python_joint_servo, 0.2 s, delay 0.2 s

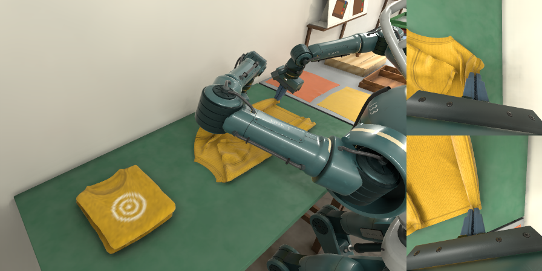R joints 103 41 -106 100 -97 72 -30, 532 -183 58, 30 0 -95, 95 1 30, 2. L joints 108 30 -102 99 76 -93 -34, 534 162 127, 39 31 -87, 91 -25 32, 3. Torso joints 254. Base. Camera -35 699 638, 61 -50 -62, -65 -76 -1
right.servo_j([1.798, 0.724, -1.849, 1.748, -1.692, 1.258, -0.525])
right.gripper.move(0.002)
left.servo_j([1.880, 0.516, -1.783, 1.721, 1.329, -1.621, -0.592])
left.gripper.move(0.003)
torso.move(0.254)
base.move(0.000, 0.000, 0.000)

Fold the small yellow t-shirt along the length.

right.servo_j([1.800, 0.732, -1.851, 1.769, -1.708, 1.254, -0.508])
right.gripper.move(0.003)
left.servo_j([1.880, 0.523, -1.780, 1.739, 1.327, -1.623, -0.565])
